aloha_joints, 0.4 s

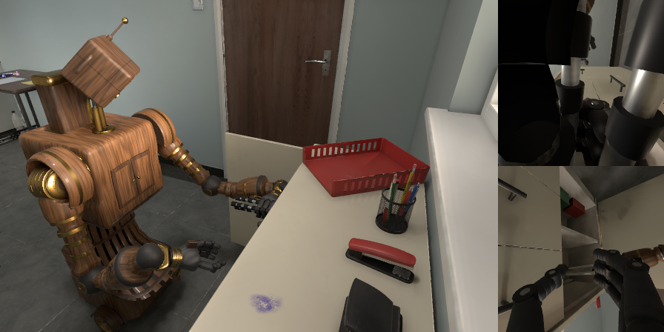R joints 11 7 121 53 -86 -127, 559 -90 168, 48 73 -48, -84 55 0, 39, tips 0 -29 145, 23 27 146, 0 27 147, -23 27 147. L joints 33 13 71 -80 95 101, 624 115 191, 0 -100 -3, 7 3 -100, 0, tips 0 11 142, 23 16 78, 0 15 78, -23 14 79. Torso joints 341. Camera 976 -704 911, -38 79 -48, 90 43 -1
[0.575, 0.226, 1.243, -1.389, 1.650, 1.757, 0.00, 0.000, 0.011, 0.142, 0.023, 0.016, 0.078, 0.000, 0.015, 0.078, -0.023, 0.014, 0.079, 0.200, 0.114, 2.104, 0.920, -1.493, -2.208, 0.31, 0.000, -0.029, 0.145, 0.023, 0.027, 0.146, 0.000, 0.027, 0.147, -0.023, 0.027, 0.147, 0.341]

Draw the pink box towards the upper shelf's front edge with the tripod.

[0.436, 0.347, 1.549, -1.442, 1.716, 1.899, 0.00, 0.000, -0.015, 0.131, 0.023, -0.011, 0.020, 0.000, -0.012, 0.019, -0.023, -0.014, 0.019, 0.200, 0.114, 2.105, 0.919, -1.493, -2.208, 0.30, 0.000, -0.030, 0.145, 0.023, 0.028, 0.146, 0.000, 0.027, 0.147, -0.023, 0.027, 0.146, 0.341]
